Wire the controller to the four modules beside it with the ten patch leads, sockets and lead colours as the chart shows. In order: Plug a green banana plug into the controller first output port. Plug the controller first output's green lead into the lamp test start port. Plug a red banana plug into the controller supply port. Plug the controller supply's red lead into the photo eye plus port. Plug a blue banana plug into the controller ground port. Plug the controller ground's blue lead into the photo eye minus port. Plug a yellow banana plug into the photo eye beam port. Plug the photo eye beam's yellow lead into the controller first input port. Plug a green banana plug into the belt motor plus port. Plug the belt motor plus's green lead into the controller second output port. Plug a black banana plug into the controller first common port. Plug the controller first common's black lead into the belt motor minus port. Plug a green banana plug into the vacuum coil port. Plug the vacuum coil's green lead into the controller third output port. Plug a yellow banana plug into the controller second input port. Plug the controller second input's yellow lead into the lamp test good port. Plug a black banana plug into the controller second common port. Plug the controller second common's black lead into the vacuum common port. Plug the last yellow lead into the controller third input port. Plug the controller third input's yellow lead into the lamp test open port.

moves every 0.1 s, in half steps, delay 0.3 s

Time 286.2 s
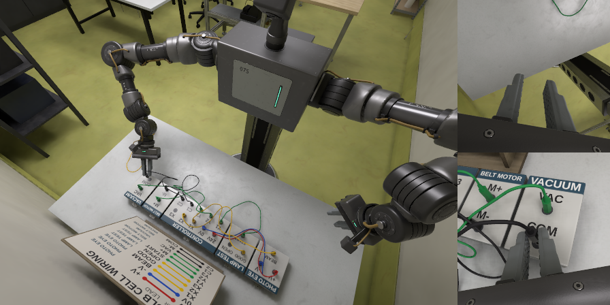C558 R411715352495571429400500508013e388631449 L580652287492596527455473585026e637577302

R499512502
R500512500
R500510500
R499512502
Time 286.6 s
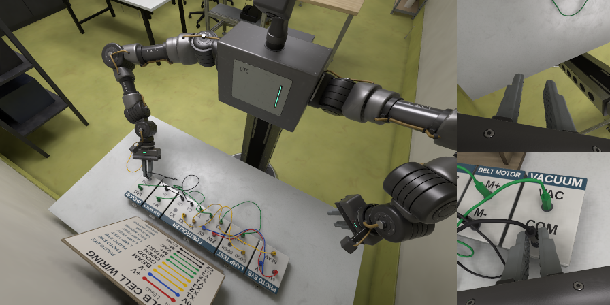C558 R411717352495571430400501508013e388633448 L580652287492596527455473585026e637577302

R499514502
R499516502
R500518500
R500516500
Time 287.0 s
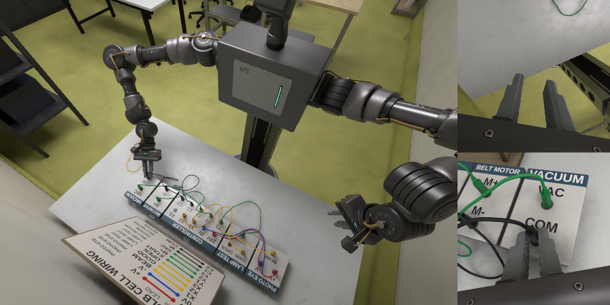C558 R411719352495570429400501508013e388634448 L580652287492596527455473585026e637577302

R500518500
R500522500
R500526500
R500526500
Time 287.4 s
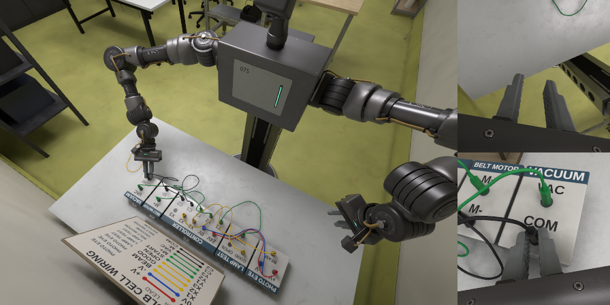C558 R411720352495570429400501508013e389635448 L580652288492596527455473585026e637577302

R498502499502500501500
R498502499503500499500
hold
hold
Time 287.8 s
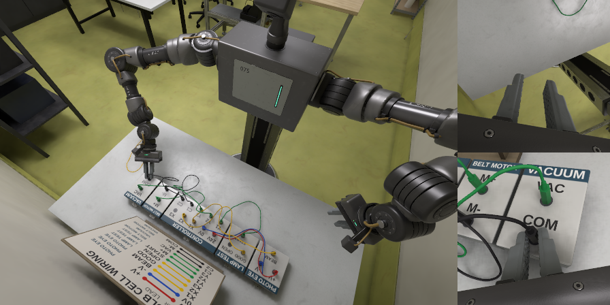C558 R411722352495570428400500508013e389636447 L580652288492596527455473585026e637577302

hold
hold
R500500500502500501500
R500498500
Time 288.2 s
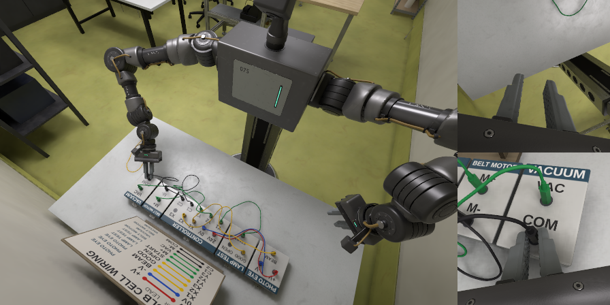C558 R411721352495570429400501508013e389636447 L580652287492596527455473585026e637577302

hold
hold
R499498502500500500513
hold
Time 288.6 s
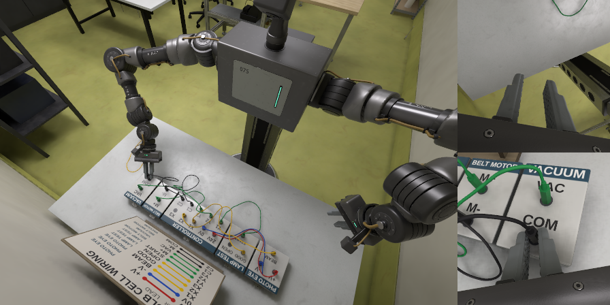C558 R411721352495571429400501508013e389635447 L580652287492596527455473585026e637577302

hold
R502498501
R501494503
R502474518
R502450537
